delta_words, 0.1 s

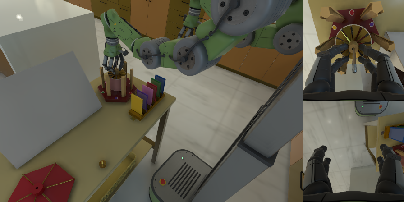R 247 416 944, 0 100 0, -67 0 -74, 126, tips 18 -74 147, 18 74 147, -18 74 147, -18 -74 147. L -149 533 781, 0 100 0, -54 0 -84, 26, tips 18 21 147, 18 -22 147, -18 -19 146, -18 19 146. Base. Camera 1480, 7 69 72, 100 -10 0

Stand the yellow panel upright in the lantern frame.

R right 0 tipaway 0 L up 25 away 1 tipaway 0 open 7t500505499i500497500m500495500r500504500 B500500500
